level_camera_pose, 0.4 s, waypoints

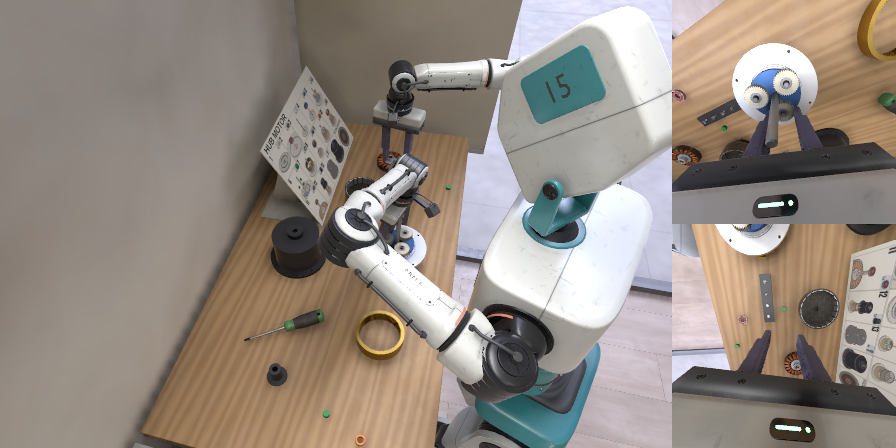R 136 890 1021, 0 100 0, -90 0 44, 48. L 91 955 791, -17 98 11, -53 0 -85, 36. Base. Camera 1052, -3 75 66, 100 4 0
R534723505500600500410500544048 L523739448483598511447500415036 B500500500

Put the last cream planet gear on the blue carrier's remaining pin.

L523739448483598511447500415048
